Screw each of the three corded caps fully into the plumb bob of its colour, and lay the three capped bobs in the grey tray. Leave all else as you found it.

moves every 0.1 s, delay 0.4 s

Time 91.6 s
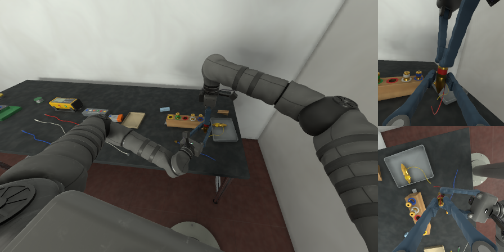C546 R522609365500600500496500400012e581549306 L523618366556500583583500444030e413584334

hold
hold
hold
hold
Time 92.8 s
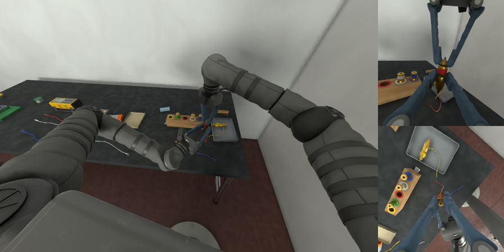C546 R522608365500600500553500415012e580555307 L523618366565501576576500435024e410577335

R500500501500574500500 L499499500500485500500
R500500500501574500500 L499499500500485500500
R500500500501573500500 L500499500500485500500
R500500500501573500500 L500500500500484500500e526530488
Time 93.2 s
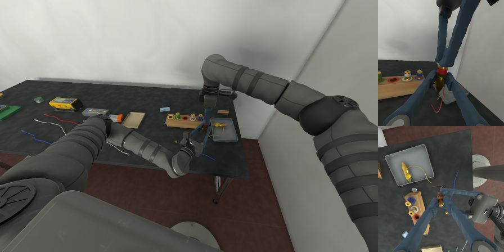C546 R522608365500600500479500402012e581547306 L523618366551500586586500449024e416587333

R500500500500573500500 L500500500500484500500
R500500500500574501500 L500500500500484500500
R500500500501574501500 L500499500500484500500
R499500500501574500500 L500499499500485500500
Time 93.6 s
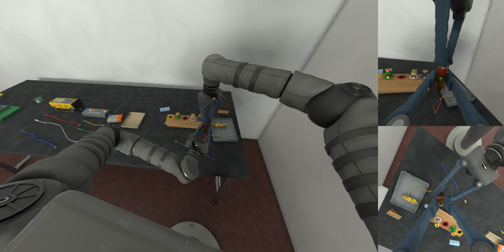C546 R522608365500600500415500448012e581539306 L523618366536500593593500464024e422597330

R499500500501573500500 L499499499500485500500
R499500500500573500500e487474495 L499500499500485501500
R500500500500574501500e486474494 L500500499500485501500
R500500500501574501500 L500499500500484501500
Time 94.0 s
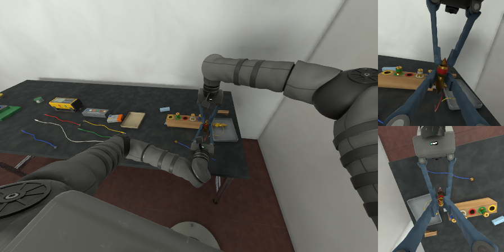C546 R522609365500600500403500526012e579532305 L523618367519500598598500481024e431607326

R500500500501567500500 L500499500500486500500
R500500500501547500500 L501499499500490500500
hold
hold
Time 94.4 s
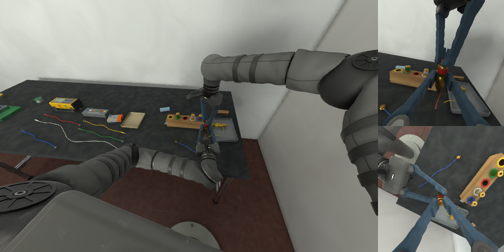C546 R522609365500600499451501587012e575524304 L522618367502500600600500498024e439615319

hold
hold
R499500501500500500500
hold
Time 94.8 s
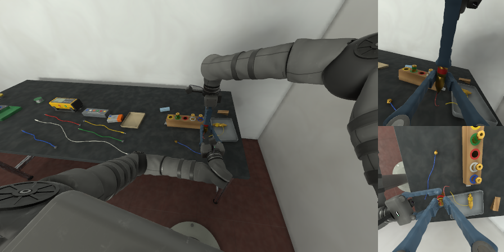C546 R522609365500600500508500600012e571518302 L522618367489500599599500511024e447620314

hold
hold
L501499499500500500510
L501499499500500500506
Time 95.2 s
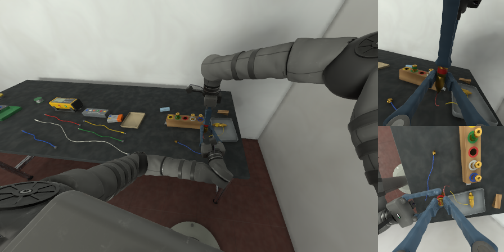C546 R522609365500600500511500599012e571518302 L522618367488500599599500512024e447620314

hold
hold
hold
hold
R500498500500493500500 L500501500500502501500
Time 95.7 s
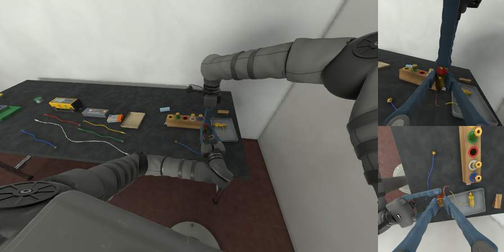C546 R522609365500600500511500599012e571518302 L522618367488501599599500512026e447620314

R500498500500471500500 L500500501501507500500
R500499500500449500500 L500500501501512500500
R501499500500433500500 L500500501500515500500
R501499500500426500500e515523505 L501500500500517500500
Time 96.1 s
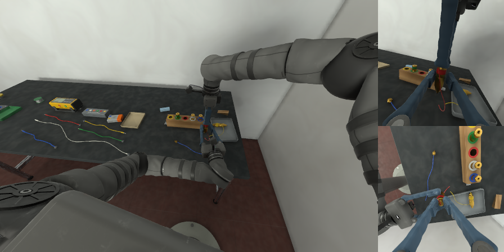C546 R522609365500600500511500599012e571518302 L522618366488500599599500512030e447620314

R501499500500423500500e514523504 L501500500500517500500
R500499500500422500500 L501500500500517500500e470468524
R500499500500422500500 L500500500499517500500
R500499500500422500500 L500500500499517500500
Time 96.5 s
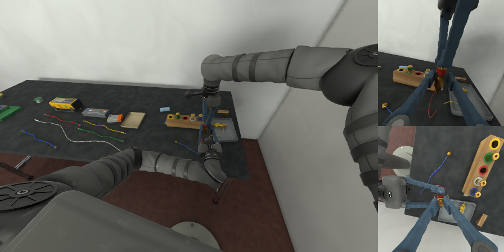C546 R522609365500600500459500591012e574522303 L522618367501500600600500499030e442617318

R500499500500422500500 L500501500499517500500
R500499500500422500500 L501501500500517500500
R501499501500422500500 L501500500500518500500
R501499500500422500500 L500500500500518501500
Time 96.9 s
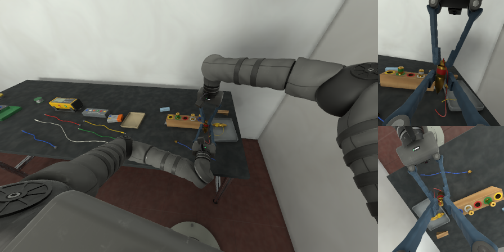C546 R522609365500600500404500529012e578530305 L523618366519500598598500481030e432608325

R500500500500422500500 L500500500500518501500
R500500500501422500500 L500500499500517500500e477462511
R500500500501422500500 L500500499499517500500
R500499500501421500500 L500500499499517500500
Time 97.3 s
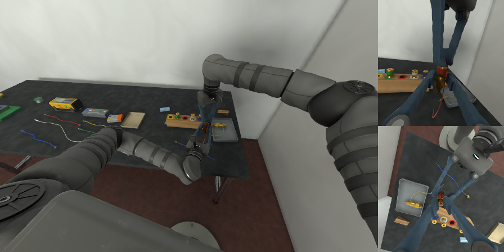C546 R522609365500600500415500447012e581539306 L523618366537500593593500463030e423597331

R500499500500421500500 L500500500500518500500
R499499500500426500500 L500501500500516500500
R500499500500439499500 L500501500500512501500
R500499500501455499500 L500500499500507501470
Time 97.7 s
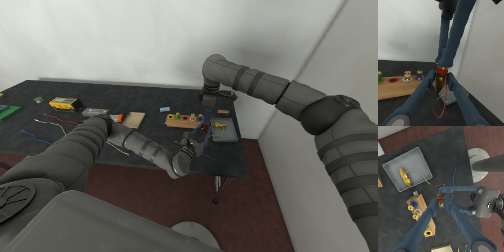C546 R522609365500600500485500401012e582548306 L523618366554500584584500446030e416585334

R500499500501474500500 L500500500
R500499500500487500500
hold
R500499500500505500500 L500500500500499500500
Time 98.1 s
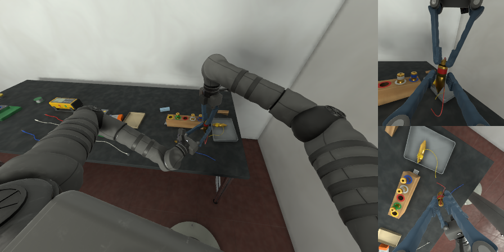C546 R522608365500600500558500418012e581555307 L523618366567500574574500433030e410576335

R500500500500526500500 L500500500500495500500
R500500500500548500500 L500500500499490500500
R500499500500564500500 L500500500500486500500
R500499500500570500500 L500500500500485500500
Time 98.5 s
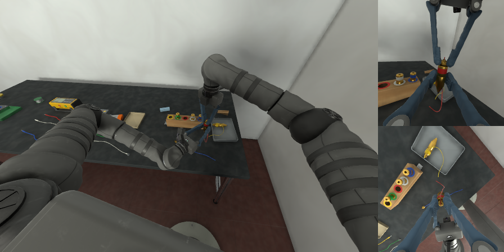C546 R522608365500600500570500429012e580557307 L523618366568500573573500432024e409575335

R500499500500572500500 L499500500500484500500
R500500500500573500500 L499500500500484500500e521529495
R500500500500574500500 L499500500500484500500
R500500500501574500500 L500500500500485500500
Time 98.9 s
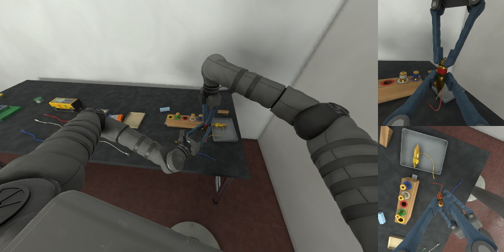C546 R522608365500600500528500404012e581553307 L523618366560500580580500440024e411579335

R500499500501574501500 L500499500500485500500
R500499500501573501500 L500499500500485500500
R500499500500573501500 L500500500500484501500
R500500500500574500500 L499500500500484501500
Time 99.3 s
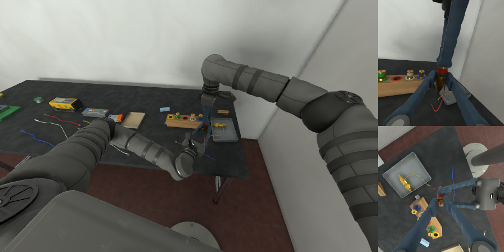C546 R522609365501600500451500413012e581545306 L523618366545500589589500455024e418589333

R499500500500574500500 L499500500500484500500
R500500500500574500500 L499499500500484500500
R500500500501573500500 L500499500500484500500
R500500500501573500500 L500499500501485501500
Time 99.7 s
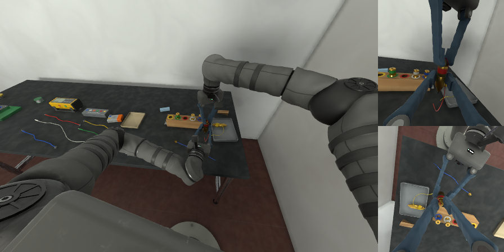C546 R522609365500600500403500475012e580537306 L523618366529500596596500471024e425599330

R500500500501574500500 L500500500501485501500
R500500500500574501500e486474495 L500499499500485500500
R500500500500574501500 L500499499500484500500
R499499500500567500500 L500499499500486500500
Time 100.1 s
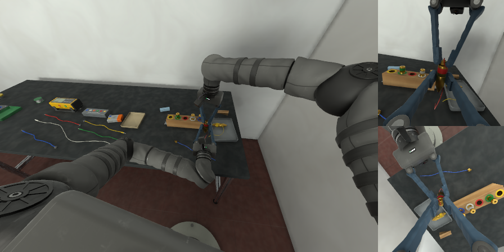C546 R522609365501600500415501553012e578530305 L522618367512501599599500488024e433609324

R500500500501547500500 L500499499500490501500
hold
hold
R501500500500504500500
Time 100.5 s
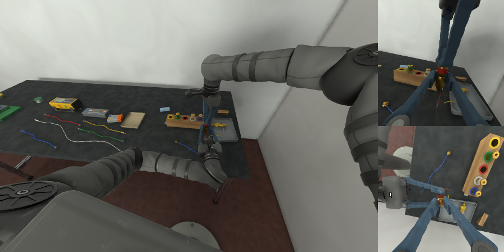C546 R522609365500600500479500598013e574522303 L522618367496500600600500504024e442617318

hold
hold
hold
hold
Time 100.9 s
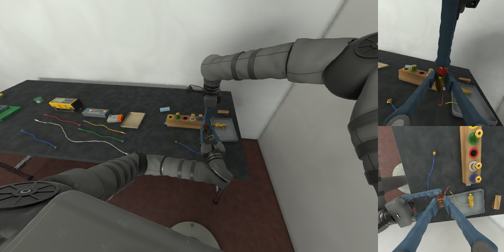C546 R522609365500600500510500600012e571518302 L522618366489501599599501511024e447620314

hold
R500500500500500500516
hold
hold
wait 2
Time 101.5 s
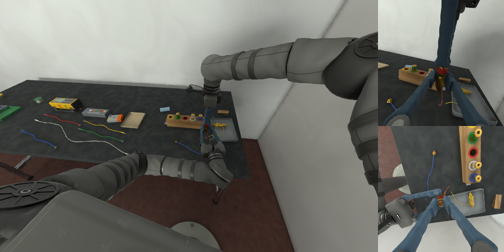C546 R522609365500600500511500599012e571518302 L522618366489501599599501511024e447620314

R501490500500499500500
R502475499500498500500
R515469494500486500500 L502501503498501495500
R533474485500469500500 L506503506493502488500e500497504
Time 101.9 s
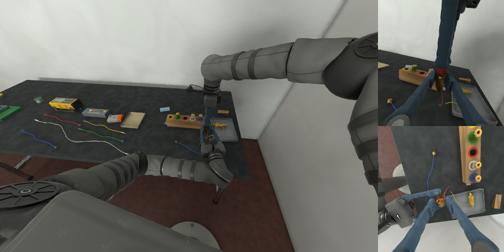C546 R522609365500600500511500599029e571518302 L522618366489500599599501511024e447620314

R551485477500454500500 L511506511486504478500
R561492473500445500500 L516509514480505470500
R565495471500441500500 L520512517474504465500
R566497471499440499500 L522514518469502463500
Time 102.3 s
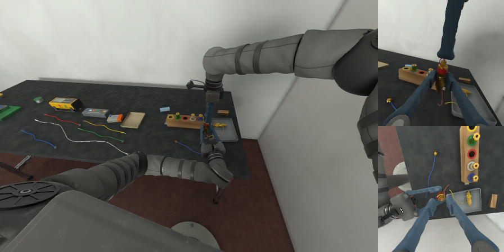C546 R524602364500600500503500600029e573515301 L522618367489502599599498511024e447620314

R567498471499439499500 L525516519464499465500e510498501
R567498470499439499500 L526517518461497469500
R567499470499439499500 L526517518460493472500
R567499470499439499500 L525517517459488475500
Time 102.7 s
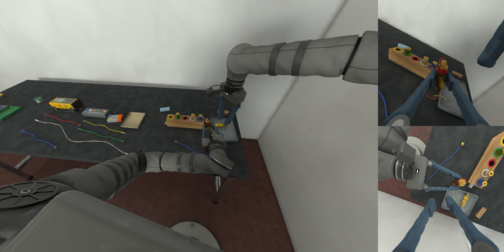C546 R543599356499600501447499585029e594515294 L527621372498526597595470510024e447619315

R567499471499439499500 L524516515460481477500
R567498471499439499500 L522515513462475480500
R567498471499439499500 L521514511466469483500
R567498470499439499500 L520513509469464487500
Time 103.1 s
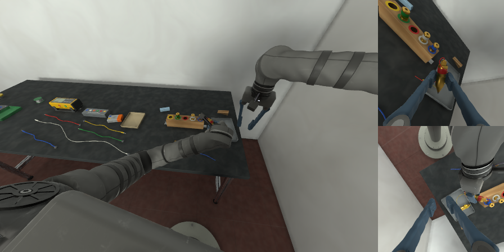C546 R564598347500600501406499534029e615522284 L535627378509563577579448533024e452619315

R561499472500444499500 L521515510471461491500
R554499476500451500500 L523518511472460494500
R541499481500462499500 L524521512476465496500
R529499487499474499500 L523522513482474498500
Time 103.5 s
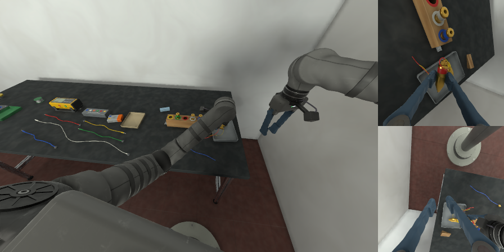C546 R585597337500600501405500468029e631531270 L542632383509587548553455572024e470616314

R516500492499484499500 L518519511489483498500
R508500496 L511513510495490499500
L506508508498495499500
hold
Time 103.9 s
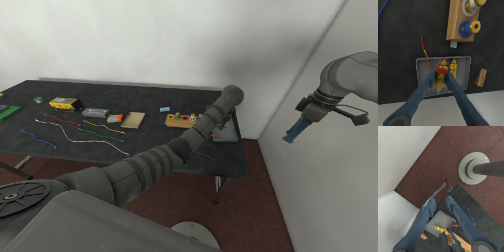C546 R601597330500600501433500425029e641539257 L549639387501598520515480597024e490600316

hold
hold
hold
hold
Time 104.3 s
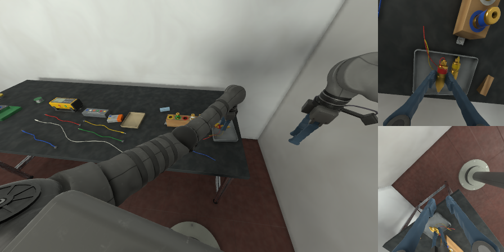C546 R604597329500600500441500419029e642540255 L554643389500599513503487599024e495587321

hold
hold
hold
L499499500
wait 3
L500500500
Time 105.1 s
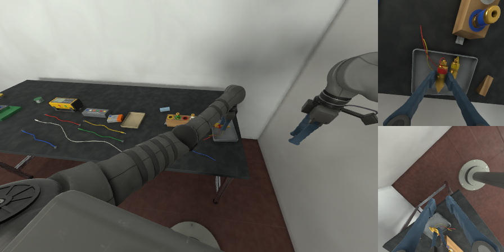C546 R604597329500600500441500419029e642540255 L554644390500599513503487599024e496586321

L500503500
L499508500
L499514499499500500500
L498518499
L499519499
